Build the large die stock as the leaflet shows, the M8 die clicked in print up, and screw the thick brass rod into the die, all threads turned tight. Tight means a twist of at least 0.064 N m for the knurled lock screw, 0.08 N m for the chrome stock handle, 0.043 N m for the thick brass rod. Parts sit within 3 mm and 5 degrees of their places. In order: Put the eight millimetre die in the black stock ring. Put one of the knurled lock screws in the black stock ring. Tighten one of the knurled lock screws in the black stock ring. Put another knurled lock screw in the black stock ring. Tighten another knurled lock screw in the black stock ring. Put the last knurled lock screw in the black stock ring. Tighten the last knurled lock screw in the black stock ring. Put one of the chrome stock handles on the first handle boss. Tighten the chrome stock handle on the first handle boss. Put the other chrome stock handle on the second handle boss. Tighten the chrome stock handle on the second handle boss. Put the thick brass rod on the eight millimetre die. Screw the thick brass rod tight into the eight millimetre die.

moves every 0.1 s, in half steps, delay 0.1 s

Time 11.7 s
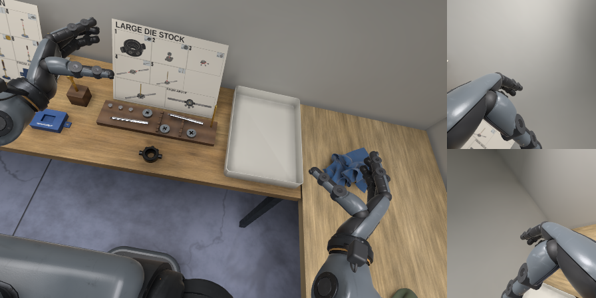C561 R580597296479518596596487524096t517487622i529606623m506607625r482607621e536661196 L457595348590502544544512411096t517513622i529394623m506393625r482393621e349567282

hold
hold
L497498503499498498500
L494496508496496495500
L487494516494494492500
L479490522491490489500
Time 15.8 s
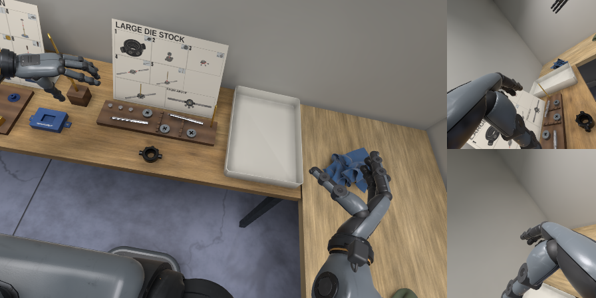C561 R580597296479518596596487524096t517487622i529606623m506607625r482607621e536660196 L429647363548587515418550472096t517513622i529394623m506393625r482393621e342634276

hold
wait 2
R497500503500498503500
R495504507501496507500
R493508514503492510500
R491510520503488516500e510498502
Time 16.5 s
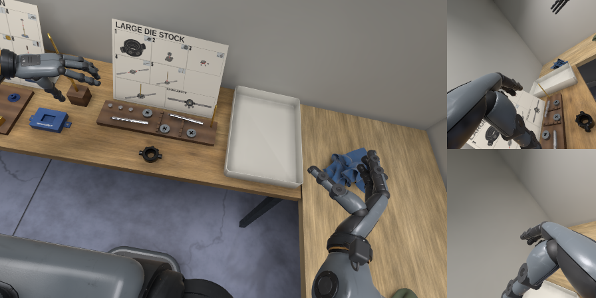C561 R579597297476516596596491526096t517487622i529606623m506607625r482607621e536660196 L429647363548587515418550472096t517513622i529394623m506393625r482393621e342634276

R486512527502484522500e516494500
R479514531504480527500e517496504
R468510537508474535500e519498508
R456502541508468545500e526494510
R445490540510462554500e529492513
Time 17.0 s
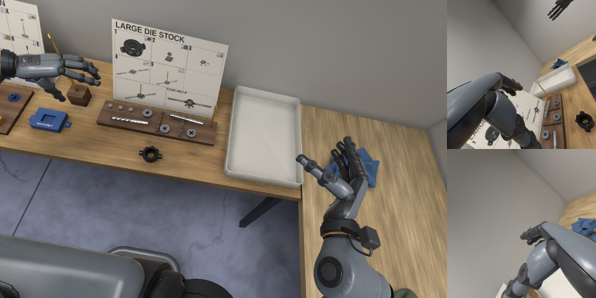C561 R572600306455502589588514545096t517487622i529606623m506607625r482607621e540660198 L429647363548587515418550472096t517513622i529394623m506393625r482393621e342634276

R440476534513460559500e531492516
R438462525511458564500e534490516
R437452518509456568500e535488518
R443448513506454573500e534488519
R451446509501452577500e535488520
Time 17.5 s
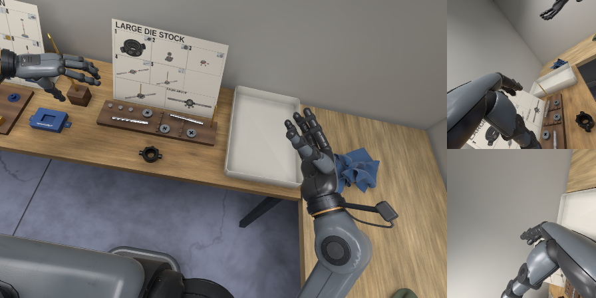C561 R554589312436458564543550575096t517487622i529606623m506607625r482607621e549657202 L429647363548587515418550472096t517513622i529394623m506393625r482393621e342634276

R458444506495450579500e535486520
R465448508489446584500e536484522
R473452512482444588500e536484525
R481460518472442588500e536480525
R488470526464440589500e536478525
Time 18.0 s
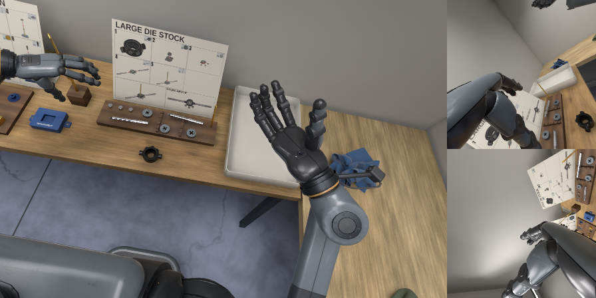C561 R545573315461419544456558568096t517487622i529606623m506607625r482607621e559653208 L429647363548587515418550472096t517513622i529394623m506393625r482393621e342634276

R494482536456438591500e534476526
R497494547447436590500e534472526
R496506555442436590500e533470525
R492520563436436589500e533470525 L500500500
R491536567431438586500e532468523
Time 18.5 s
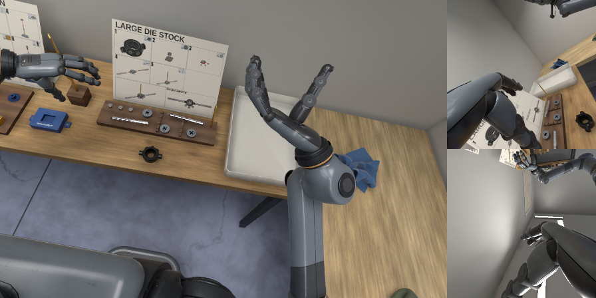C561 R544571328497431572400506502096t517487622i529606623m506607625r482607621e569645215 L429647363548587515418550472096t517513622i529394623m506393625r482393621e342634276

R488548570425440585500e529466523
R486562571422444585500e526464522
R486572568421450583500e525464521
R489582566420456579500e522466521
R491592562419464575500e519468520
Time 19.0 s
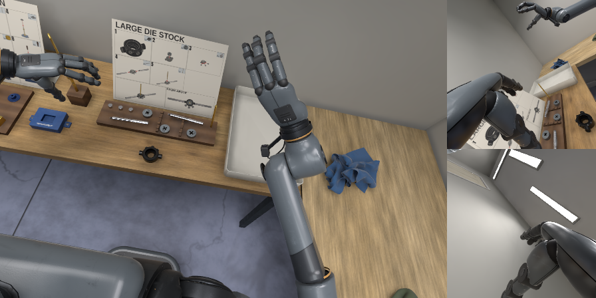C561 R540590349482492598439423483096t517487622i529606623m506607625r482607621e577636222 L429647363548587515418550472096t517513622i529394623m506393625r482393621e342634276

R492600556419472572500e517470520
R491606549421480565500e514476520
R492608540424486555500e509482521
R488610533426490543500e507488521
R481608524432492528500
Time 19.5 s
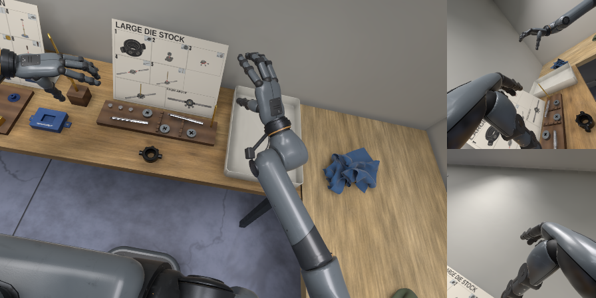C561 R537621362451540577494410543096t517487622i529606623m506607625r482607621e582628228 L429647363548587515418550472096t517513622i529394623m506393625r482393621e342634276

R472598513439490511500e500506526
R464578501454484494500e497512528
R460556492469476481500e494518528
R460538486482472476500e493518526
R463524484491470471500e492516528
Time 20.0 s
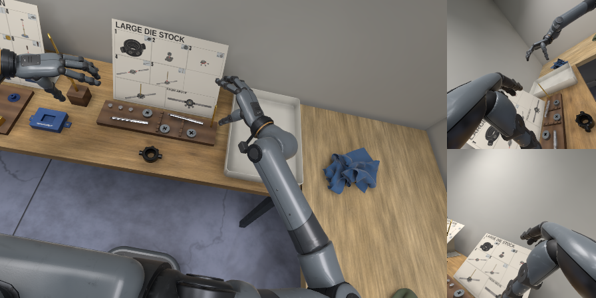C561 R527644362442569544485438577096t517487622i529606623m506607625r482607621e582630236 L429647363548587515418550472096t517513622i529394623m506393625r482393621e342634276

R466514484499468470500e492516528
R469506484503468472500e492516528
R473502483505468475500e492514525
R476500483508470478500e491514523
R479500484510472481500e492512519
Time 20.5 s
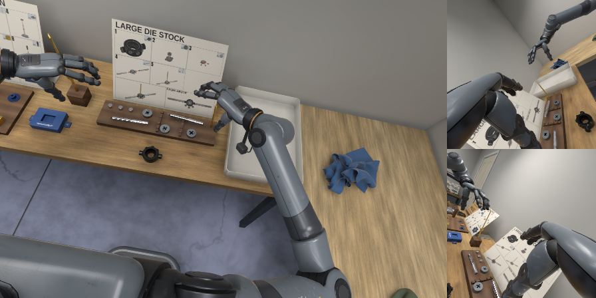C561 R518647357451582529448446566096t517487622i529606623m506607625r482607621e579634243 L429647363548587515418550472096t517513622i529394623m506393625r482393621e342634276

R483498486510474484500e492510519
R487496487507478486500e494508518
R490496490507482489500e496506514
R492498494505488493500e496504511
R496498495502492496500e497504505
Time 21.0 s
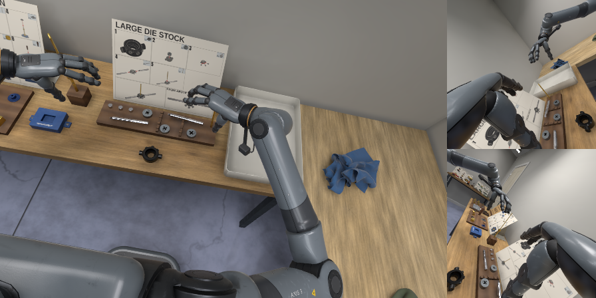C561 R514647354457586526428449548096t517487622i529606623m506607625r482607621e577637248 L429647363548587515418550472096t517513622i529394623m506393625r482393621e342634276

R497498497502496499500
hold
R500500500500500500500
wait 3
Lr501507501
Lr503532498
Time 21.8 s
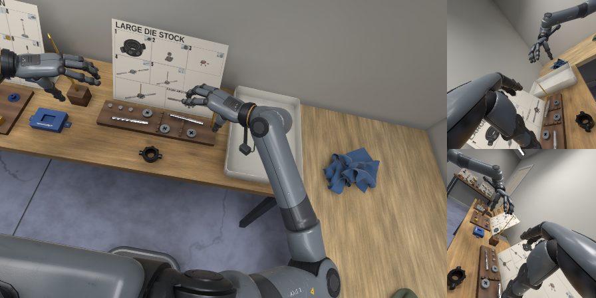C561 R514647353457587526426450546096t517487622i529606623m506607625r482607621e577638249 L429647363548587515418550472096t517513622i529394623m506393625r482393621e342634276

Lr505561475
Lr504557450
Lr502534453
hold
Lr500501492
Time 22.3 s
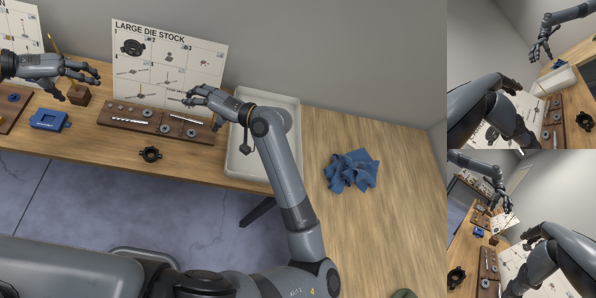C561 R514647353457587526427450546096t517487622i529606623m506607625r482607621e577638249 L429647363548587515418550472096t517513622i529394623m506393625r487460574e342634276

Lr500500495
Lr500499496
Rr501494501
Rr503467498
Rr505439475 Lr500500499
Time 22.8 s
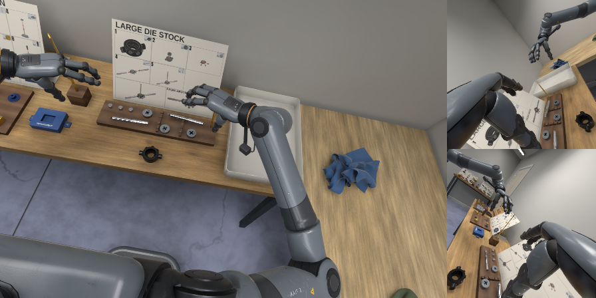C561 R514647353457587526427450546096t517487622i529606623m506607625r482603622e577638249 L429647363548587515418550472096t517513622i529394623m506393625r487460567e342634276

Rr504444454
Rr502468451
Rr500491472
hold
Rr500500495
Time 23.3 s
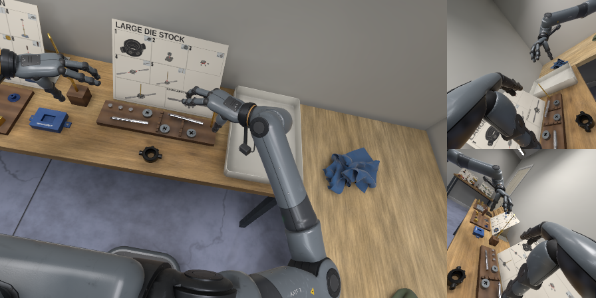C561 R514647353457587526427450546096t517487622i529606623m506607625r487540571e577638249 L429647363548587515418550472096t517513622i529394623m506393625r487460567e342634276

R503504500499506498500t500505501i500496501m500495500 L506506498501506502500t500495501i500504501m500505500
R508510501493518498500t500510502i499490501m500489500 L517522496504518505500t500490502i499510501m500511500
R515516503488532495500t500513502i499489501m500488500 L532540495506532511500t500488502i499508501m500512500
R521524503484546493500t500512501i499488500m500488500r500500499 L548560489508546516500t500495501i500505500m500505500
R522530505481554492500i499489500m500488500 L559574487508558519500i500503500m500503500
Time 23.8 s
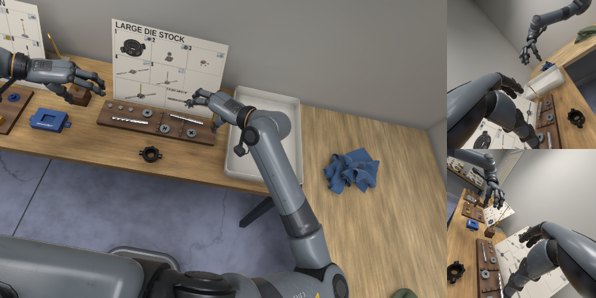C561 R517650354465590527435456562082t517497624i528595625m506596625r487541567e579635246 L434653362545589510412546490084t517504624i528403625m506404625r487460567e345636280

R525532505478558492500i499488500m500488500e500502487 L562578488509562521500
R526532507478560492500i500495500m500494500e486528499 L564578486511562520500i500502500m500502500
R525530508480560491500t500502498i500495500m500495500e479540509 L565578485511562520500
R525530508480562491500t500508499m500497500 L565578485512562521500t500499499
R528532508478562489500t500501500i500498500m500498500 L564576483512562521500
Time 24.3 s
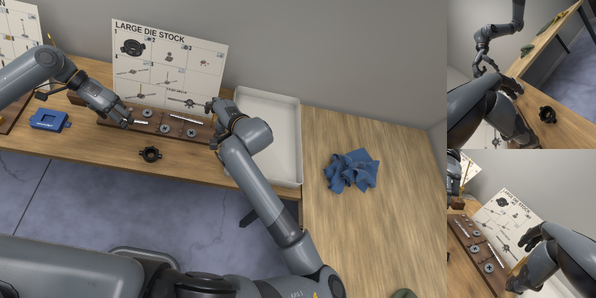C561 R524658355486597521477476594062t517504624i527583625m506583625r487541567e578637243 L452676357529596497416527547082t517504624i528406625m506406625r487460567e364640301

R528532508478560489500t500514500i499491500m500491499r500500498 L564578483511562522500t500494501i500503500m500503500r500500499
R525528508480554491500t500503500i500499500m500499500r500499500 L565578485511560522500t500499500i500501500m500501500r500499500
R521524506484544493500t500504500r500500501 L564576483511558520500t500499500i500499500m500499500
R513516503488530495500r500500501 L558570483511554517500i500498500m500498500r500500501
R506508501495518497500 L545554486509544514500i500499500m500499500
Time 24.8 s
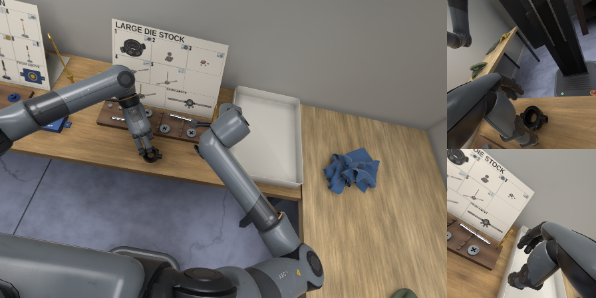C561 R531666357501600507524493597051t517513624i527580625m506580625r487540567e572644254 L469698353508600496454507589078t517501624i528407625m506406625r487459567e392640315

L529534491506528511500
R499500498499500498500 L516518494505516506500
hold
hold
hold
